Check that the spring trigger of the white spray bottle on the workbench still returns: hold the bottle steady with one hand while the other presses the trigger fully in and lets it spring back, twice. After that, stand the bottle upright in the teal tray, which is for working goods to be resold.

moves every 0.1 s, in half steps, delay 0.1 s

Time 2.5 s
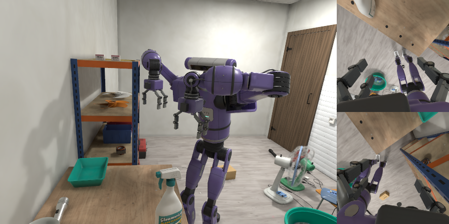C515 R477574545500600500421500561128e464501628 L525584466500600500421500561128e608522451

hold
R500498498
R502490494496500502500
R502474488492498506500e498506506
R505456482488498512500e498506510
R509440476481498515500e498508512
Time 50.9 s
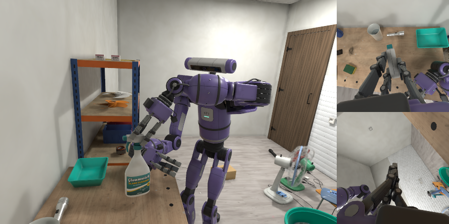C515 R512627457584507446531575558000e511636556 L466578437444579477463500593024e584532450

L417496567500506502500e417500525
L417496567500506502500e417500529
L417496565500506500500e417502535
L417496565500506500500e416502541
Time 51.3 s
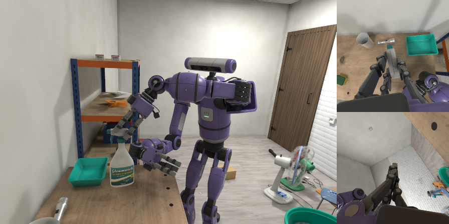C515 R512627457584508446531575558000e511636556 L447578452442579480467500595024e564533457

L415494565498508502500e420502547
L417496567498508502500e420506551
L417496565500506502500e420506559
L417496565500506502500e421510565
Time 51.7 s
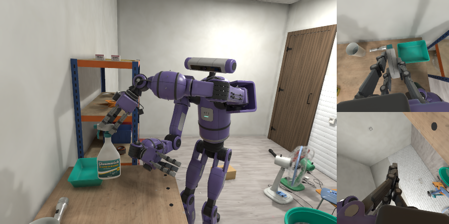C515 R512627457584508446531575558000e511636556 L428578466441579483473500596024e546534469

L417494563500506502500e423508575
L421498563500506502500e423512581
L428496555498506502500e433512585
L438496548498504502500e441512586
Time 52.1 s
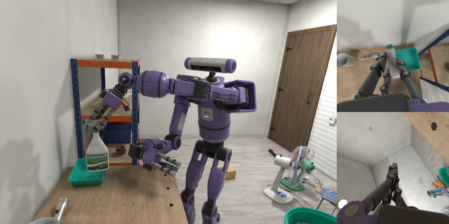C515 R512627457584507446531575558000e511636556 L410579480441579487478500597024e529537487

L457506532e457514568
L473518521500502502500e472516545
L490512508e485510519
Le496502504
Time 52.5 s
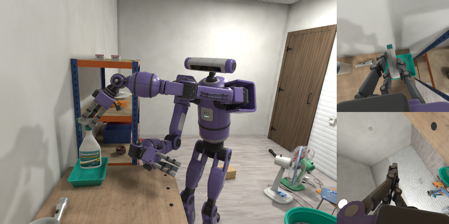C515 R512627457584507446531575558000e511636556 L401581486440579488479500598024e522540497

hold
L502494500
hold
hold
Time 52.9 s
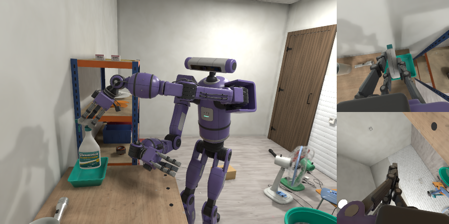C515 R512627457584507446531575558000e511636556 L401582486440579488480500598024e522540499

hold
hold
hold
L502492500
hold
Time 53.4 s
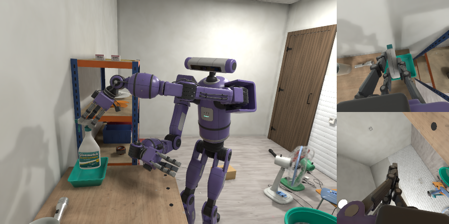C515 R512627457584507446531575558000e511636556 L401582486440579488480500598024e522540499

L502494500
hold
hold
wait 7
L502524502
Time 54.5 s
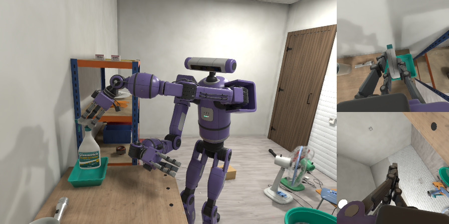C515 R512627457584507446531575558000e511636556 L401581486440579488480500598024e522540498

L502552502
L502564500
L502548498
L504534502e498514496
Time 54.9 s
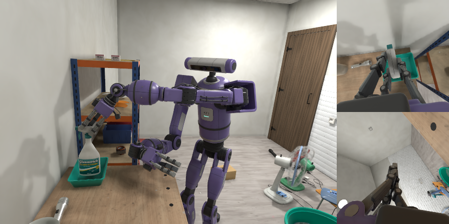C515 R512627457584507446531575558000e511636556 L400594486439579487480500598024e522547496

L504524504e498508500
L504508502e498502498
Le500498498
hold
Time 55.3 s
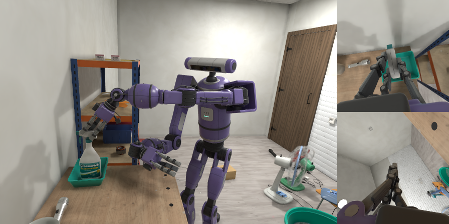C515 R512627457584508446531575558000e511636556 L401597486440579488480500598024e522548496

hold
L500498500
hold
hold
hold
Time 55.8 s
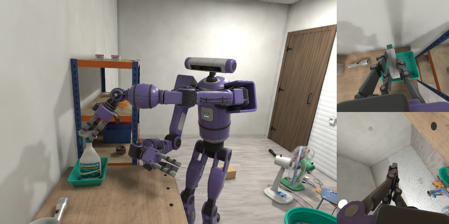C515 R512627457584507446531575558000e511636556 L401597486440579488480500598024e522548496

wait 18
L502496500
hold
hold
hold
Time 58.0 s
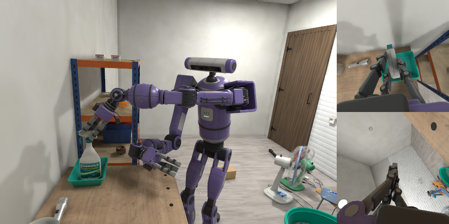C515 R512627457584507446531575558000e511636556 L401597486440579488480499598024e523548495

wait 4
L502500500500500500524
hold
hold
hold
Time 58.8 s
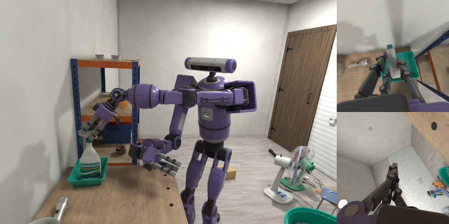C515 R512627457584508446531575558000e511636556 L401597486439579488480499598041e523548495

hold
hold
L502498502500500500528
L514478505
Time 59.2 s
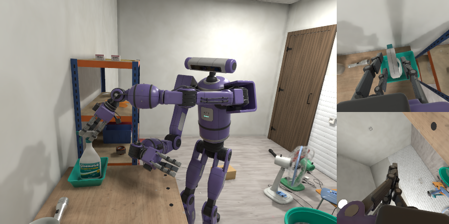C515 R512627457584507446531575558000e511636556 L401597487439579488480499598056e523548495

L532456505
L548438508
L558430510
L556430512500500498500e542444456
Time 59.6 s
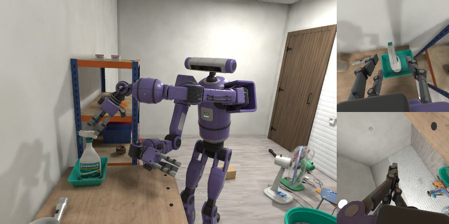C515 R512627457584507446531575558000e511636556 L410585488439578487479500598076e531539483

L548438512e535450469
L540450510e529462477
L532458507
L518476503
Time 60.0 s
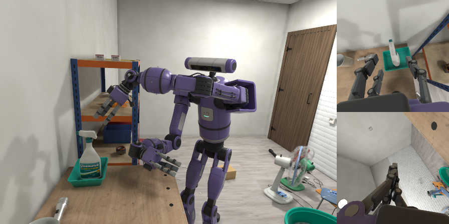C515 R512627457584507446531575558000e511636556 L420573490439578487479500598076e538530477

L506492500
hold
hold
hold
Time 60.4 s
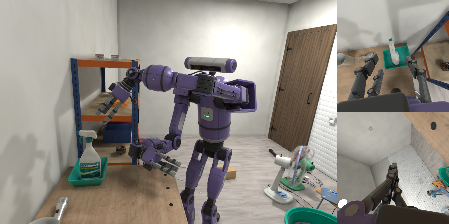C515 R512627457584507446531575558000e511636556 L420572490440579487479500598076e539529477

hold
L500500502
L498502502
hold
hold
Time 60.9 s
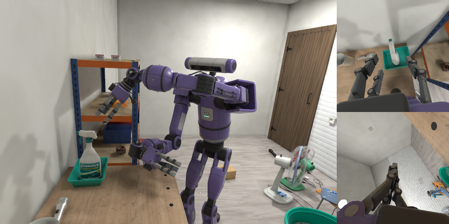C515 R512627457584507446531575558000e511636556 L420572491440579487479500598076e539529477

hold
hold
hold
hold
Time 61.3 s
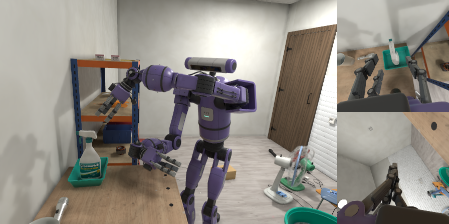C515 R512627457584508446531575558000e511636556 L420572491440579487479500598076e539529477

hold
hold
hold
